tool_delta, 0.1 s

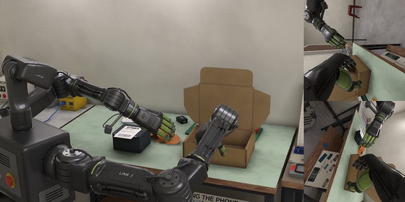R 182 676 1433, 37 83 41, -73 0 68, 52, tips 15 13 124, 21 80 125, 4 80 126, -12 81 122, -27 83 109. L 12 683 1589, 48 71 52, -73 0 68, 52, tips 15 -13 124, 21 -80 125, 4 -80 126, -12 -81 122, -27 -83 109. Base. Camera 1607, -1 33 94, 100 3 0

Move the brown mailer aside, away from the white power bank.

R500499501500500500501t500500500i500500500m500500500r500500500 L500500501500500500501t500500500i500500500m500500500r500500500 B533449556
